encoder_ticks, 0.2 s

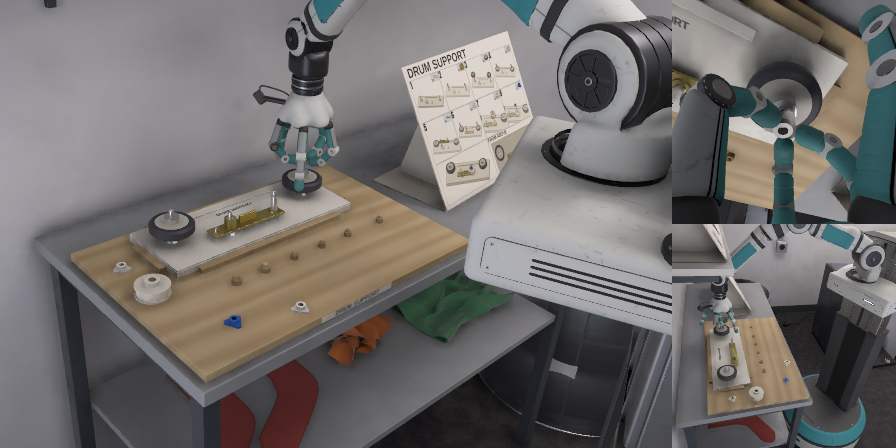R joints 32 64 71 0 45 109, 609 -349 94, 0 0 -100, -78 -62 0, 19, tips 0 -17 132, 89 -29 145, 11 14 133, -11 15 133, -89 -29 145. Torso joints 858. Base. Camera 43 900 748, 32 -81 -50, -91 -40 7
2417,2775,2856,2047,2559,3289,19,0,-17,132,89,-29,145,11,14,133,-11,15,133,-89,-29,145,858,0,0,2048

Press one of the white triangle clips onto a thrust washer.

2418,2773,2864,2049,2545,3291,4,0,-7,125,92,-30,144,3,5,124,-3,6,125,-92,-30,144,858,0,0,2048
